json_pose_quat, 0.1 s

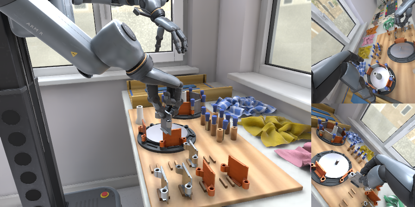R 373 -413 155, 7 1 -100, 97 24 7, 0, tips 16 41 123, 24 55 124, 6 54 124, -13 41 58. L 499 -30 274, 1 -1 -100, -65 76 -1, 96, tips 17 13 122, 29 -106 123, 6 -107 125, -18 -107 121. Base. Camera 236 -916 368, 20 92 -34, 97 -23 -4
{"right": {"position": [0.373, -0.413, 0.155], "rotation": [0.026, 0.616, 0.787, 0.026], "gripper": 0.000, "thumb": [0.016, 0.041, 0.123], "index": [0.024, 0.055, 0.124], "middle": [0.006, 0.054, 0.124], "ring": [-0.013, 0.041, 0.058]}, "left": {"position": [0.499, -0.030, 0.274], "rotation": [0.003, -0.344, 0.939, -0.004], "gripper": 0.096, "thumb": [0.017, 0.013, 0.122], "index": [0.029, -0.106, 0.123], "middle": [0.006, -0.107, 0.125], "ring": [-0.018, -0.107, 0.121]}, "base": [0.000, 0.000, 0.000]}

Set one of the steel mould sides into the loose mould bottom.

{"right": {"position": [0.366, -0.396, 0.156], "rotation": [0.024, 0.559, 0.828, 0.027], "thumb": [0.023, 0.077, 0.103], "index": [0.022, 0.034, 0.115], "middle": [0.006, 0.036, 0.113], "ring": [-0.013, 0.042, 0.056]}}
